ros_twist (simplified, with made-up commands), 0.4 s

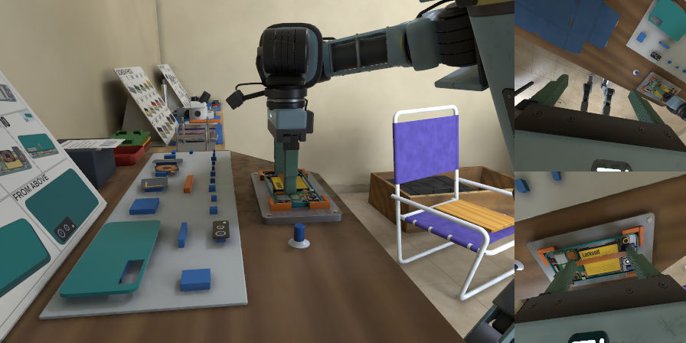R 413 -290 30, 0 0 -100, -25 -97 0, 91. L 500 73 284, 0 0 -100, 0 -100 0, 110. Base. Camera 669 261 226, -33 -90 -30, -94 35 -1

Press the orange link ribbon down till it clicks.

right_twist: {linear: {x: -0.001, y: 0.000, z: 0.003}, angular: {x: 0.00, y: 0.00, z: 0.00}}
right_gripper: {position: 0.096}
left_twist: {linear: {x: 0.000, y: 0.000, z: 0.000}, angular: {x: 0.00, y: 0.00, z: 0.00}}
left_gripper: {position: 0.110}
cmd_vel: {linear: {x: 0.000, y: 0.000}, angular: {z: 0.000}}
